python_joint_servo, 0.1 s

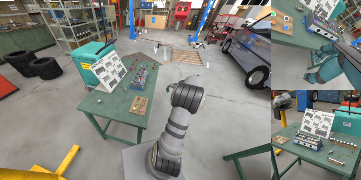R joints 29 23 -22 95 51 59 -95, 439 -262 128, 0 -1 -100, 94 34 -1, 38, tips 13 14 104, 20 64 105, 5 65 105. Torso joints 537. Base. Camera 19 138 653, 70 -18 -70, -24 -97 0
arm.servo_j([0.512, 0.404, -0.384, 1.665, 0.895, 1.036, -1.658])
arm.gripper.move(0.038)
arm.move_thumb(0.013, 0.014, 0.104)
arm.move_index(0.020, 0.064, 0.105)
arm.move_middle(0.005, 0.065, 0.105)
torso.move(0.537)
base.move(0.000, 0.000, 0.000)

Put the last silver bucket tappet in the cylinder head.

arm.servo_j([0.489, 0.380, -0.379, 1.698, 0.890, 1.011, -1.645])
arm.gripper.move(0.039)
arm.move_thumb(0.013, 0.013, 0.104)
arm.move_index(0.020, 0.065, 0.105)
arm.move_middle(0.005, 0.066, 0.105)
